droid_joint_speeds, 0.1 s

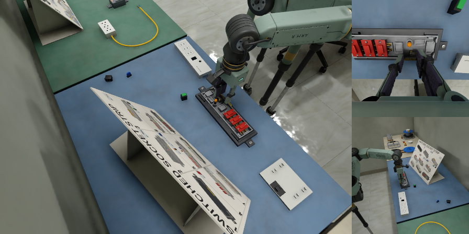R joints -93 108 82 121 71 88 -28, 573 201 49, 0 0 -100, -2 -100 0, 31. Torso joints 583. Base. Camera 936 479 632, -26 -44 -86, -84 54 -2

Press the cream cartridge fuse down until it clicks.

[0.02, -0.02, 0.04, 0.00, 0.03, -0.02, -0.01, 0.74, -0.001, 0.000, 0.000, 0.00]
